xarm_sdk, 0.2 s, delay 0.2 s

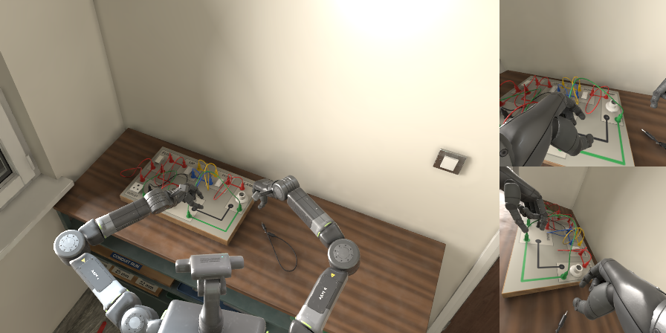R 630 -19 983, -5 15 -99, 78 62 5, 11, tips 15 28 124, 15 66 126, 7 43 74, -10 40 66, -21 39 59. L 589 194 980, 17 -62 -76, -97 -26 0, 18, tips 15 -23 124, 15 -70 125, 6 -43 74, -10 -40 66, -21 -39 60. Base. Camera -447 -196 2364, 66 13 -74, 21 -98 2
right.set_servo_cartesian([629.5, -19.0, 983.3, 176.9, -8.5, 128.9])
right.set_gripper_position(101)
right.move_thumb(14.8, 28.1, 124.4)
right.move_index(15.4, 65.7, 125.7)
right.move_middle(6.6, 43.3, 74.0)
right.move_ring(-10.1, 40.2, 66.0)
right.move_little(-21.5, 38.7, 59.4)
left.set_servo_cartesian([588.6, 193.9, 979.5, -179.7, -40.1, -75.2])
left.set_gripper_position(161)
left.move_thumb(14.7, -23.3, 124.4)
left.move_index(15.0, -69.5, 125.2)
left.move_middle(6.1, -43.3, 74.3)
left.move_ring(-9.6, -40.0, 66.2)
left.move_little(-21.4, -39.2, 59.7)
base.move(0.0, 0.0, 0.0)

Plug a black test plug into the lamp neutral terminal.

right.set_servo_cartesian([624.3, -30.5, 972.1, 176.4, 2.2, 144.8])
right.set_gripper_position(99)
right.move_thumb(15.0, 28.2, 124.4)
right.move_index(16.0, 65.8, 125.7)
right.move_middle(6.6, 43.3, 74.2)
right.move_ring(-10.2, 40.2, 65.6)
right.move_little(-20.7, 38.9, 58.9)
left.set_servo_cartesian([588.7, 194.0, 979.6, -179.7, -40.1, -75.2])
left.set_gripper_position(158)
left.move_thumb(15.1, -24.2, 123.9)
left.move_index(14.7, -69.8, 125.2)
left.move_middle(6.0, -43.3, 74.9)
left.move_ring(-9.7, -40.0, 66.6)
left.move_little(-21.1, -39.2, 60.2)
base.move(0.0, 0.1, 0.0)
